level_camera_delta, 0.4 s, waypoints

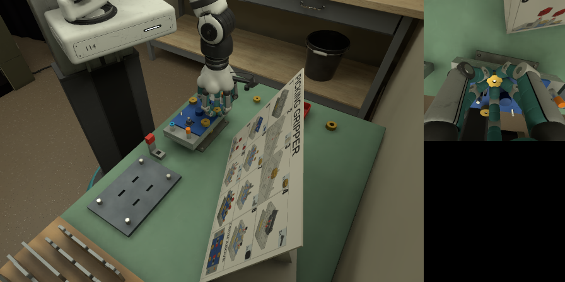R 5 554 644, 0 100 1, -97 0 -25, 18, tips 0 -17 146, 17 -6 146, 10 14 146, -10 14 146, -16 -4 147. Base. Camera 636, -1 73 68, 100 2 0

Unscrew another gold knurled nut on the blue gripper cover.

R500498500500437500485t500515491i480508487m488481486r512483487l523505486 B500500500
